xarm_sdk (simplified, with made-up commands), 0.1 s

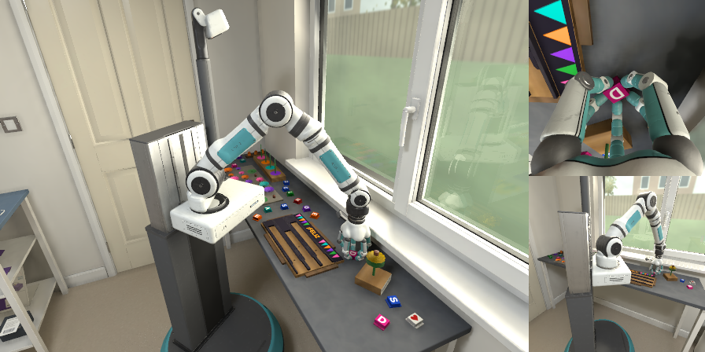R 536 242 17, 0 0 -100, 100 4 0, 31, tips 0 -23 147, 23 -7 147, 14 19 147, -14 20 147, -23 -7 148. Base. Camera 780 -669 776, -52 74 -42, 83 55 -6
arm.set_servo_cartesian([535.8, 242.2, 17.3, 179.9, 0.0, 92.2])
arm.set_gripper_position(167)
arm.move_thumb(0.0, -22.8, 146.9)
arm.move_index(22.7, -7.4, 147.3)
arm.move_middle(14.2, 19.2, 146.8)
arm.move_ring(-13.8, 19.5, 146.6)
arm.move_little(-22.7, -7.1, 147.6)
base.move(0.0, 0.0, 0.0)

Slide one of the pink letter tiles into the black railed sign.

arm.set_servo_cartesian([535.7, 242.9, 18.2, 179.9, 0.0, 92.2])
arm.set_gripper_position(83)
arm.move_thumb(0.0, -20.8, 144.9)
arm.move_index(17.7, -5.5, 144.3)
arm.move_middle(12.2, 16.2, 144.8)
arm.move_ring(-11.8, 16.5, 144.6)
arm.move_little(-17.7, -6.1, 144.6)
